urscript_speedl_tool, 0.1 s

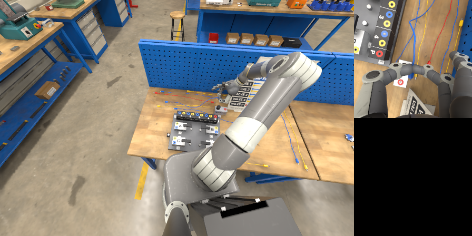R 325 742 626, -44 90 0, -6 -3 100, 0, tips 0 -12 159, 30 93 177, 0 6 161, -30 93 177. Base. Camera 895, 0 85 52, 100 0 0

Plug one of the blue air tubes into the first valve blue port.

speedl(in_tool([0.226, -0.026, 0.110, -0.01, 0.94, -0.10]), a=5)
rq_move(255)
set_thumb([0.000, 0.000, 0.000])
set_index([0.000, 0.018, -0.007])
set_middle([0.000, 0.000, 0.000])
set_ring([0.000, 0.025, -0.008])
set_base([0.000, 0.000, 0.00])
